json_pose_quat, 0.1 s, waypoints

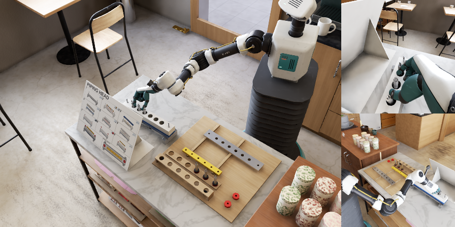R 479 -677 918, 55 -15 -82, -27 -96 -1, 26, tips 15 19 124, 15 75 126, 7 44 74, -10 41 66, -21 39 60. Base. Camera 1520 45 2160, -61 -32 -73, -40 91 -6
{"arm": {"position": [0.479, -0.677, 0.918], "rotation": [0.036, 0.946, -0.132, 0.294], "gripper": 0.026, "thumb": [0.015, 0.019, 0.124], "index": [0.015, 0.075, 0.126], "middle": [0.007, 0.044, 0.074], "ring": [-0.010, 0.041, 0.066], "little": [-0.021, 0.039, 0.060]}, "base": [0.000, 0.000, 0.000]}

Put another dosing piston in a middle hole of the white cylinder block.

{"arm": {"position": [0.480, -0.674, 0.941], "index": [0.015, 0.075, 0.125]}, "base": [0.001, 0.000, -0.001]}
